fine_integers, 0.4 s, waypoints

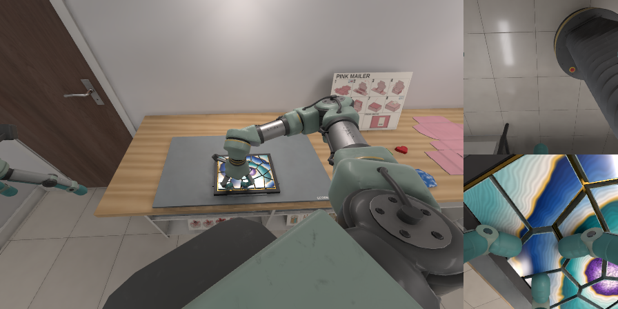R 394 -244 32, 2 -1 -100, 8 -100 2, 36, tips 0 -27 132, 21 13 132, -23 13 132. L 395 221 316, 0 0 -100, 0 -100 0, 142, tips 0 82 147, 71 -41 147, -71 -41 147. Base. Head -31 48. Camera 93 -40 612, 57 -34 -75, -51 -86 0
39405,-24415,3209,31247,1220,325,3632,0,-2693,13182,2136,1332,13244,-2282,1324,13214,39468,22115,31583,31400,34,-42,14210,0,8201,14657,7109,-4106,14652,-7110,-4103,14653,0,0,0,-5390,8392

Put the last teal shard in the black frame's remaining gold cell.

39466,-24474,5018,31300,1226,195,4824,0,-3093,13182,2765,1667,13246,-2835,1673,13297,39480,22098,31586,31415,33,-34,14210,0,8202,14656,7110,-4106,14652,-7110,-4103,14652,1,2,1,-5366,8385
